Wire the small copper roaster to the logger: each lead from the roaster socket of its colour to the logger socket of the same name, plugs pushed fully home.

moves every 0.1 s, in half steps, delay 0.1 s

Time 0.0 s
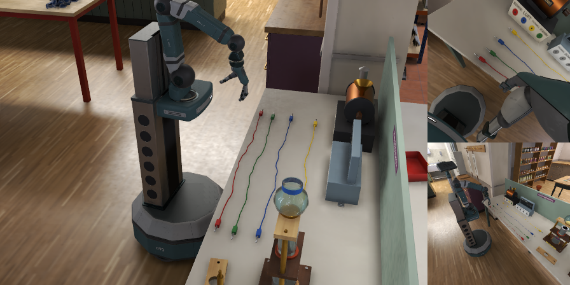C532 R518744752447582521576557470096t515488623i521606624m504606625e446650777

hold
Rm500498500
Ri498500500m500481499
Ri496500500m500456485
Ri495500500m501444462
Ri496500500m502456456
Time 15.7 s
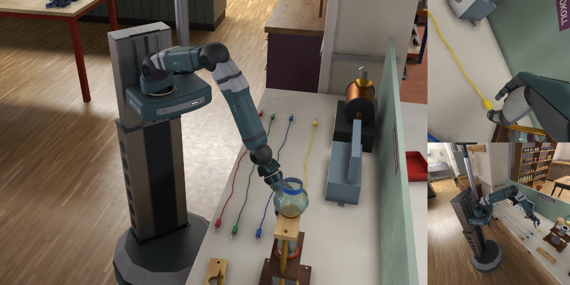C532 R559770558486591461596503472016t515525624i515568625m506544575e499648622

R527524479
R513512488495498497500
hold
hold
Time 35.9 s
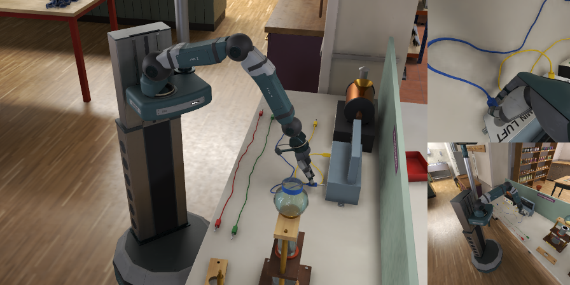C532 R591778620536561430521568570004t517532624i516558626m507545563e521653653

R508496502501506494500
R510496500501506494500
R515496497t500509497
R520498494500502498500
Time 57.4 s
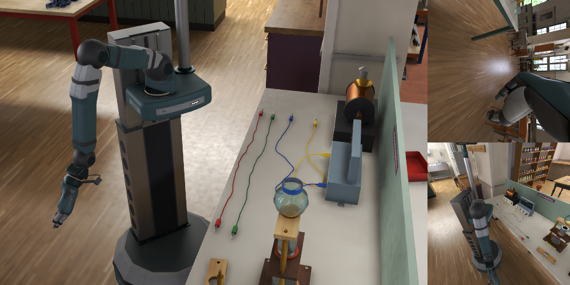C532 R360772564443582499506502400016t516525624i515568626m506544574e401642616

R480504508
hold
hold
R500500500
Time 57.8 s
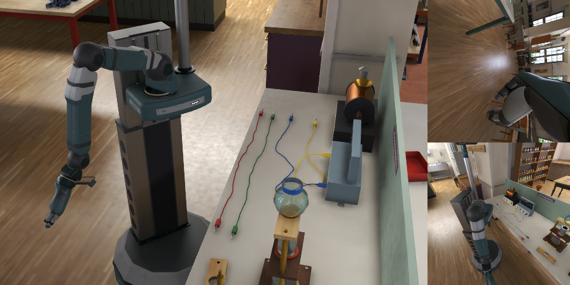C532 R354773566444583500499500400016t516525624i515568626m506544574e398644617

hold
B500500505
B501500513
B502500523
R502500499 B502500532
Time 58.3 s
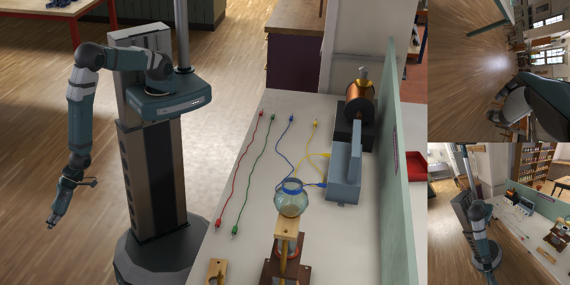C532 R357773564444583499502500400016t516525624i515568626m506544574e399644616

B502500541
B503500550
B503500558
R503500499 B504500563
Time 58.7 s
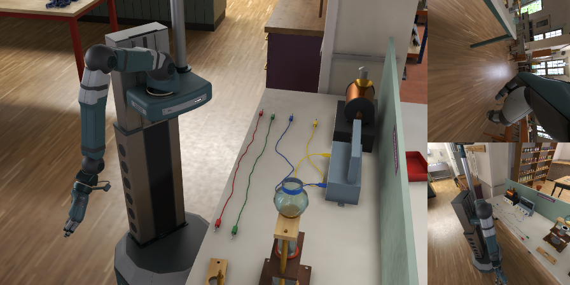C532 R376773553444583491515500401016t516525624i515568626m506544574e409644611

B504500570
B504500575
B504501579
B504501582
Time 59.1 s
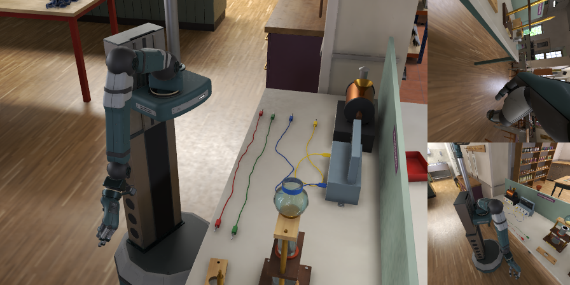C532 R407773542447583480535500406016t516525624i515568626m506544574e427644606

B504501583
B504501584
R501498501 B504501584
B504501582
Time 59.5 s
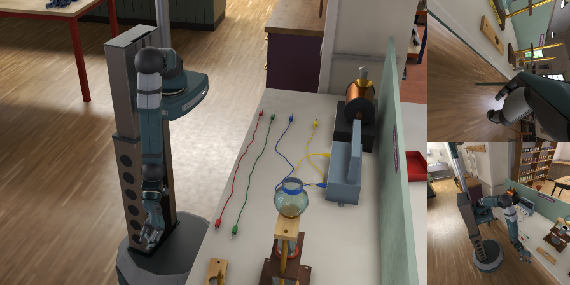C532 R445773537454583468557500418016t516525624i515568626m506544574e449644604

B504501579
B504501575
B503501569
B503501564
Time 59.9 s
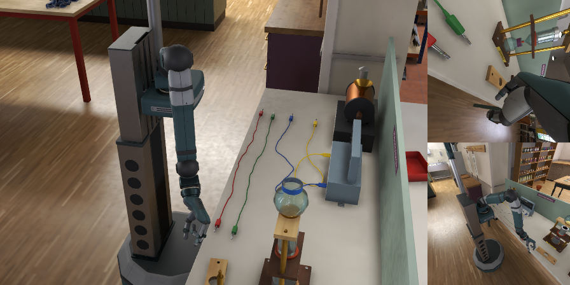C532 R482773541462583458574500433016t516525624i515568626m506544574e470644607

R500500500 B502501558
B502501550
B502501541
R499500498 B502501533
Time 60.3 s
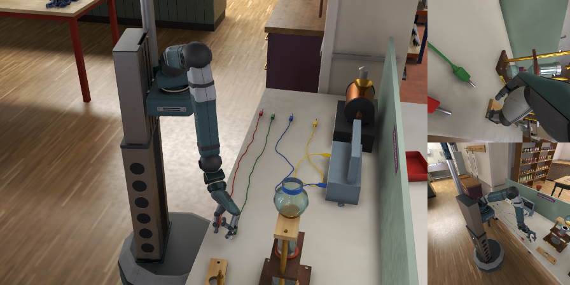C532 R505773549469583453584500445016t516525624i515568626m506544574e485644613

B501501522
R498500501 B500501513
R498500501 B496501509
B486501517
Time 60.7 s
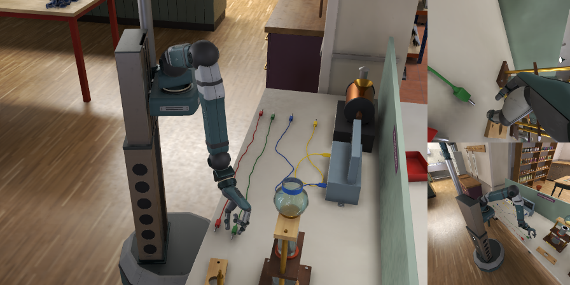C532 R513773553472583451587500450016t516525624i515568626m506544574e490644616

B472500536
B459499560
R499498502 B451497575
B447496579
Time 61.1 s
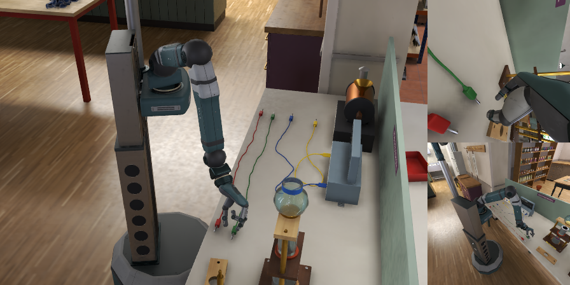C532 R512773558476583449590500457016t516525624i515568626m506544574e485644619

R502500502 B450496575
B457496563
R502500500 B469497547
B484498526
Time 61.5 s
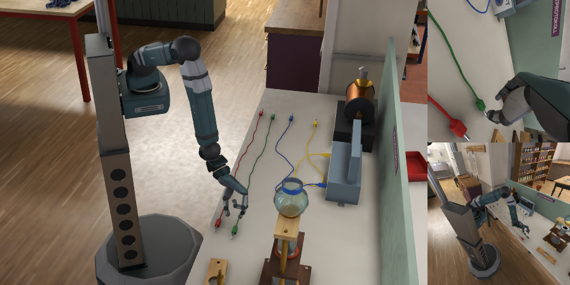C532 R514773572486583446597500475016t516525624i515568626m506544574e477644626

R502502498
R502502498
hold
hold
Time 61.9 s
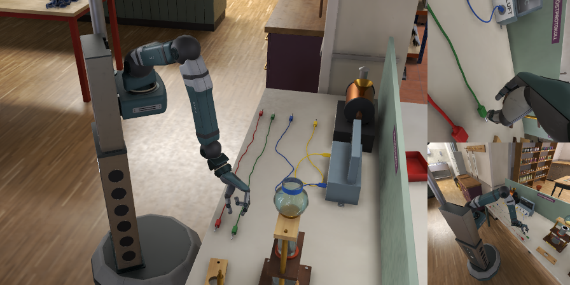C532 R516773574487583445597500478016t516525624i515568626m506544574e475644628

hold
hold
hold
R500512494 B500500500
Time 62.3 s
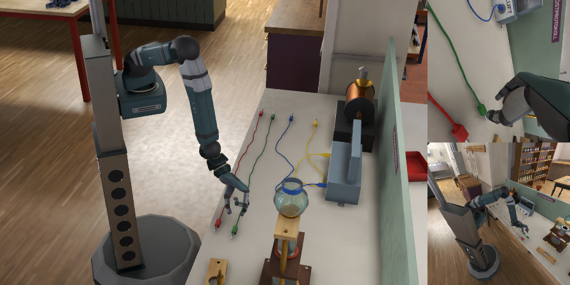C532 R516773574487583445597500477016t516525624i515568626m506544574e475644628

R500526486500502500500
R500542478502504500500
R500550474502504500500i500499500
R498544476500504500500t500504499i500495499
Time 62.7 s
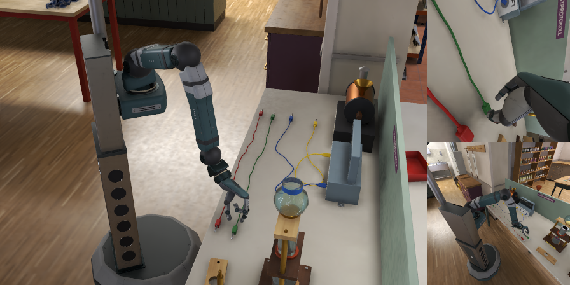C532 R516779570486583446597500475016t516525624i515568626m506544574e476649626

R496532482t500504500i500495500
R498516490i500495500
R500506496t500503500i500496500
Rt499503500i500495500
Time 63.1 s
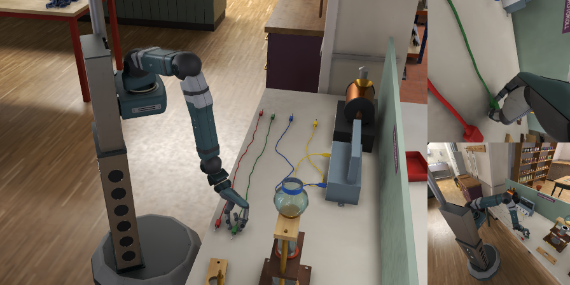C532 R515785567485583446597500474010t516529624i515564625m506544574e476656623

Rt499503500i500495500
Rt500503500i501495500
Rt500503500i501494500
Rt500502500i500496499
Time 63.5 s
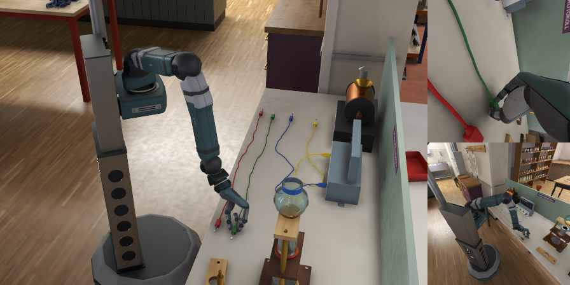C532 R515785567485583446597500474006t515531624i516560626m506544574e476656623

Rt501506498i501493497m500500498
Rt501510497i502489496m500500497
Rt501507498i501493498
Rt500504499i500496499m500500497
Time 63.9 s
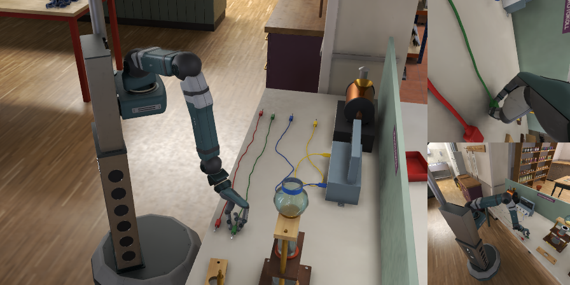C532 R515785567485583446597500474004t515532624i516558625m506544572e476656623

Rm500500497
R500498500t501505499i501495498m500500497
R500486504500498502500t501508498i501493497m500500497
R504470510498494504500m500500497
R512454522498488510500t501509498i502492498m500500497
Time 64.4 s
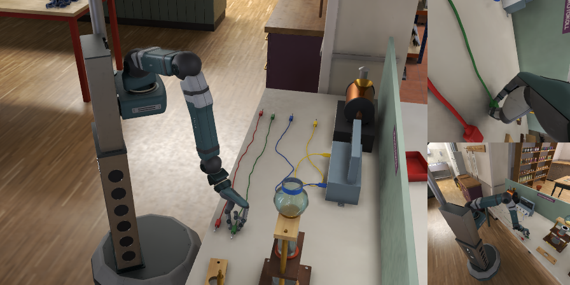C532 R515784568485583446597501475005t515531624i516558625m506544568e476655623

R522446534498480514500i501492498m500500497
R534450546496474516500t501510497i501491497m500500497
R544464556494470518500t501508498i501491497
R550480560494466518500m500501498
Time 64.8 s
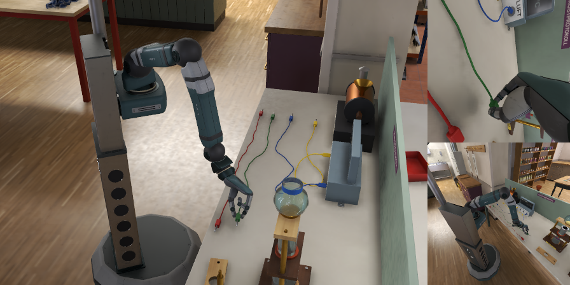C532 R519774574486580442599509487004t515532624i516558625m507544565e477645629

R554490562494466518500
R554492562494466516500
R554494562494466516500
R554496564494466516500
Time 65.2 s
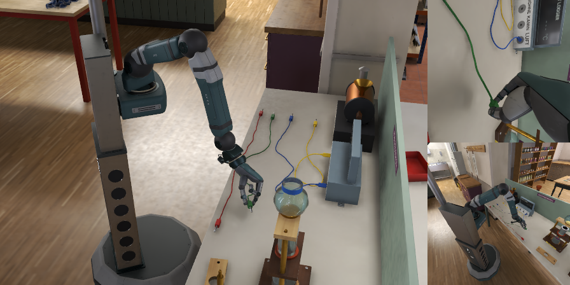C532 R530771586491576435597521511005t515532624i516558625m507545563e482641637

R556496564494466516500
R556496562494466514500
R554498562494466514500
R554502564492466514500
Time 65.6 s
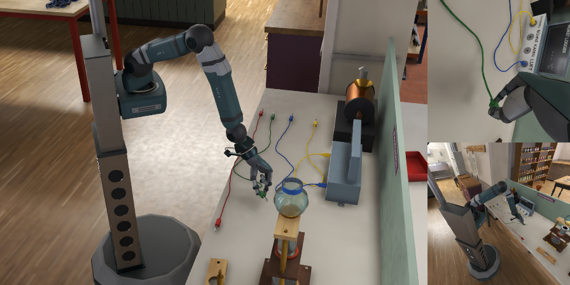C532 R542770598499572430588533533005t515532624i516558625m507545563e488640644

R554502564492466514500
R554504564492466512500
R554506564492466512500
R554508564492466514500
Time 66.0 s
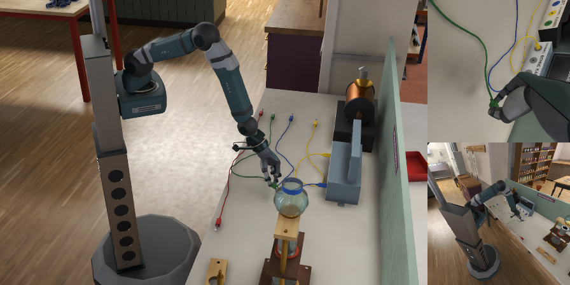C532 R553770611510568427574544551005t515532624i516558625m507545563e493641652

R556510564492466514500t501510497
R556510564492466512500t501512496i502489496
R554512566492464512500t501514496i502487496
R554512566490464512500t501515495i502485494
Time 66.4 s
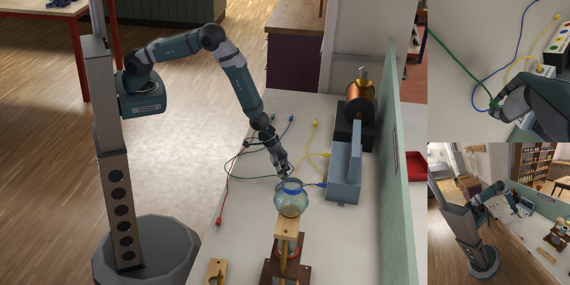C532 R565772624521565427555553564005t515532624i516558625m507545563e498645659

R556512564490466510500t502517494i503483493
R564514558490466510500t502519493i503481492
R568518548492468512500
R570518524494476508500t502519494
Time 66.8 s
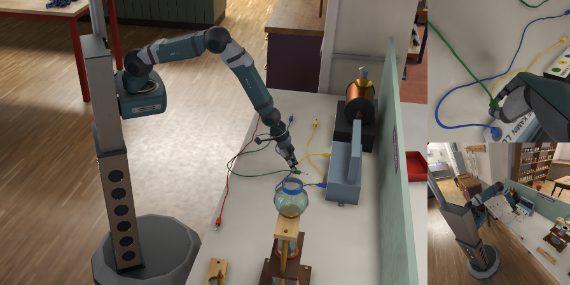C532 R578775636534563430533562571004t515533624i516558625m507545563e503651666

R568516500496486504500
R552510490498494502500
R534504492
hold
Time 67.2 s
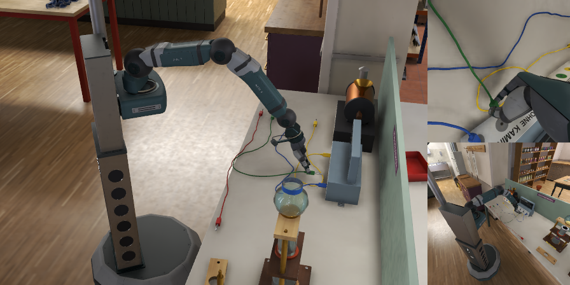C532 R591778638539562432521566572004t515533624i516558625m507545563e507663668

R504498500t501513496i502487496
Rt501508498i501492498
hold
R502500500
